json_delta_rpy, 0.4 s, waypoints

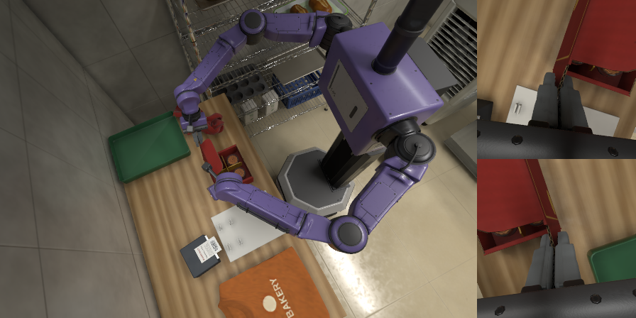R 649 -96 193, 8 39 -92, 100 0 9, 6. L 618 111 193, 20 -34 -92, -95 -31 -9, 7. Base. Camera 555 398 1083, -4 -39 -92, -96 27 -7

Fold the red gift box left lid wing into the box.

{"right": {"position": {"x": -13.7, "y": 1.7, "z": -3.3}, "rotation": {"roll": 8.4, "pitch": 0.6, "yaw": -28.2}, "grip": 0.08}, "left": {"position": {"x": -12.6, "y": -7.9, "z": -2.1}, "rotation": {"roll": -8.2, "pitch": -1.7, "yaw": 28.3}, "grip": 0.09}}
